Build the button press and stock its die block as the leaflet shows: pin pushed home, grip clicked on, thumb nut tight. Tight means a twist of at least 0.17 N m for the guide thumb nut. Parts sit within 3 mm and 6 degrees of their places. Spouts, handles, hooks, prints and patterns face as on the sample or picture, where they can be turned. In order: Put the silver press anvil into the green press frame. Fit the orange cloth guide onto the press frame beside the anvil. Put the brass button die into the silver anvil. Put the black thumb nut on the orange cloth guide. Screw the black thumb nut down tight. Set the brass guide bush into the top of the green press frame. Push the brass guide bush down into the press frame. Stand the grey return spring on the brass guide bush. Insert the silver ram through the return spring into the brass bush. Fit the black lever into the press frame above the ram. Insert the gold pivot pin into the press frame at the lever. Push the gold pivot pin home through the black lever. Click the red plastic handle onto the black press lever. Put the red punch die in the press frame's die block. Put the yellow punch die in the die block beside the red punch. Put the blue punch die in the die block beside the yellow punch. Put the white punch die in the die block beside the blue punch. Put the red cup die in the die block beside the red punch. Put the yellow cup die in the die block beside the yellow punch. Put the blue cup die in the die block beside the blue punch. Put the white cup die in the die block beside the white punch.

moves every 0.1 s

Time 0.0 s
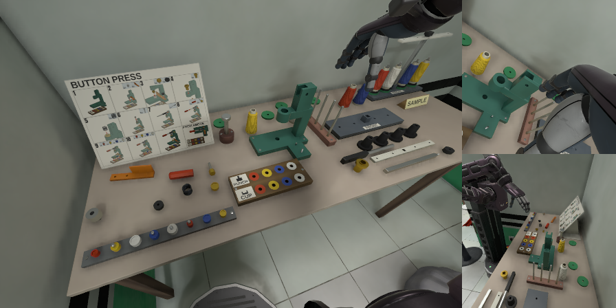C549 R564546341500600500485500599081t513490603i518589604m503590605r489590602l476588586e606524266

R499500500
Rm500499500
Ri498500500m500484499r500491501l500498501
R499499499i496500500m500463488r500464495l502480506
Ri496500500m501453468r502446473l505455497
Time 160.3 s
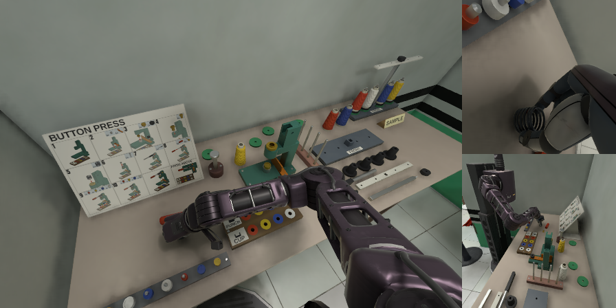C549 R464645296487594532408500462015t512519605i513556605m505537557r492534552l483533546e555595304

R520479526500506500500t501511498m500500498r500500498l500500498
R526478532500508500500
R530477536500509500500m500500498r500500498l500500498e530472503
R532477536500510500500
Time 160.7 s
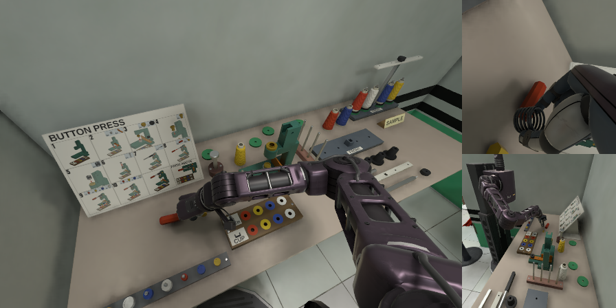C549 R474637309490594533404500472014t512520605i512556605m505537555r492533550l482533545e565586306

R533477536500511500500
R535477534500512500500m500501498r500501499l500501499
R537477534500513499500
R537477532500514499500
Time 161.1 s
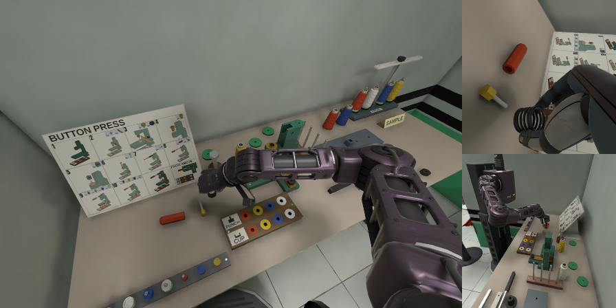C549 R488628323496594534401500488015t512520605i512556605m505538553r492534548l482534543e578577303

R537477533500514500500
R538477533501514500500r500501499l500501500
R538478532501514500500
R538477531500514499500
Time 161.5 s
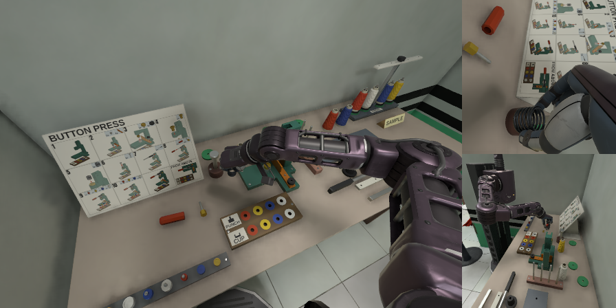C549 R504619337502594534400500507015t512520605i512556605m505538552r492535547l482535543e588570299

R539476530500514499500
R540477527500514500500
R542476526500515500500
R540479522500514500500e515487487
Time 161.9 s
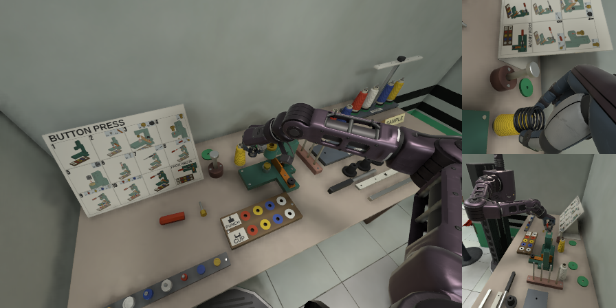C549 R521609349509594533404500527015t512520605i512556605m505538552r492535547l482535543e595564293

R536483519500512499500e512489489
R529491514501510499500e509493491
R521498510501507499500
R512503506500504500500
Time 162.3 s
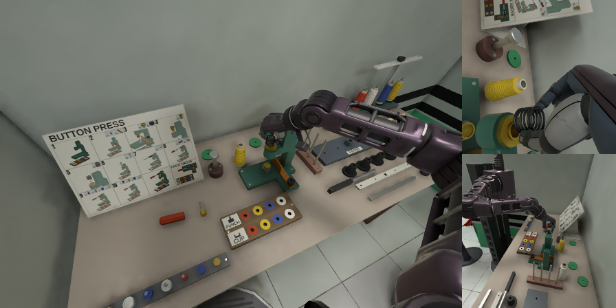C549 R533605355514594531409500541015t512520605i512556605m505538552r492535547l482535543e599561290

R504506502500502500500
R500506500
hold
hold
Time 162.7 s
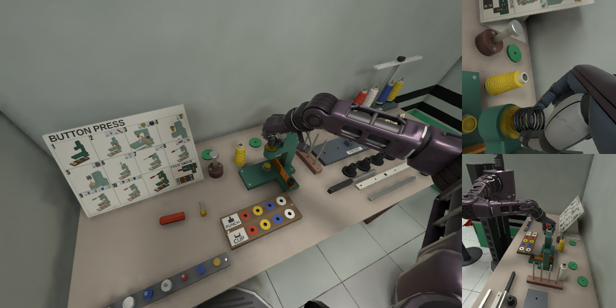C549 R535607356514594531409500542015t512520605i512556605m505538552r492535547l482535543e599562289

hold
hold
R499500498501500499500
R499500498502500499500
R500500498502500499500
